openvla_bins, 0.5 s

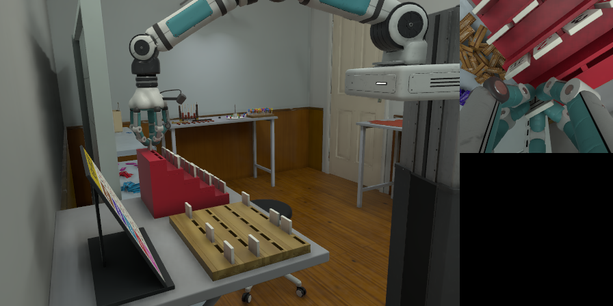R -226 -36 973, 2 98 21, -91 10 -41, 16, tips 0 -15 146, 14 -6 146, 8 14 146, -8 14 146, -14 -6 145. Camera 324, -3 -98 -22

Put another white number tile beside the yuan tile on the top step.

128 118 125 128 128 128 47 128 126 129 131 127 129 129 130 129 126 131 129 125 127 128
